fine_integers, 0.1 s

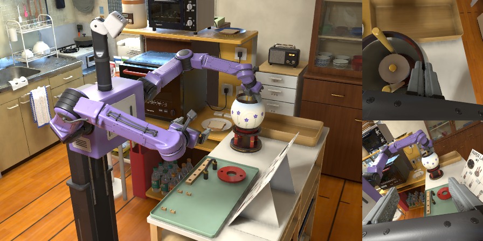R 545 -100 438, -18 97 -15, 96 13 -24, 94. L 508 615 293, 16 55 -82, 97 -25 3, 6. Base. Camera 1146 -1133 1000, -49 77 -41, 85 53 -2
54529,-10036,43751,-13172,-12268,-8343,9400,50801,61500,29264,-21314,-16652,-6935,616,0,0,0

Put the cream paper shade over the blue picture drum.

54528,-10051,43750,-13172,-12262,-8348,9400,50796,61420,28645,-21313,-16638,-6925,0,5,0,4
